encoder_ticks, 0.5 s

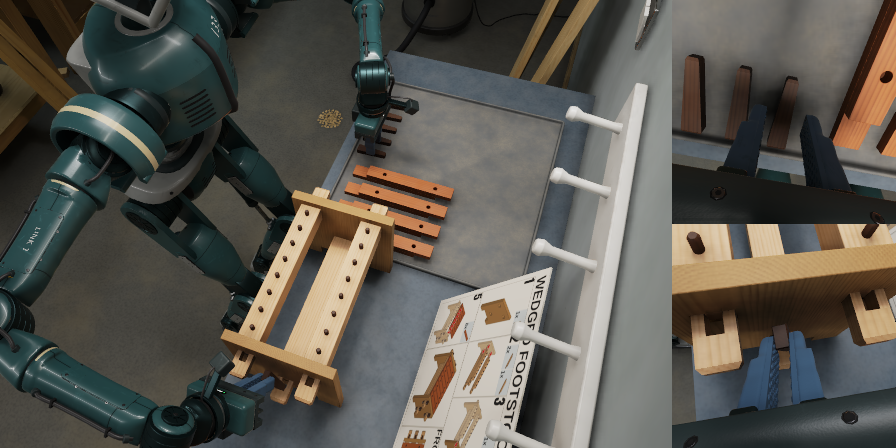R joints 40 90 -48 86 132 -74 -107, 409 -445 975, 21 64 -74, 97 -1 26, 11. L joints 64 48 -80 117 70 -89 67, 383 174 863, 0 0 -100, -1 -100 0, 30. Torso joints 401. Base. Camera 663 -594 1863, -24 46 -86, 93 37 -7
2507,3068,1498,3030,3555,1202,830,11,2774,2590,1141,3380,2845,1031,2813,30,401,0,0,2048

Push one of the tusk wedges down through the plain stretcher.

2493,3066,1487,3056,3547,1229,845,0,2747,2578,1126,3349,2811,1061,2804,30,401,0,0,2048
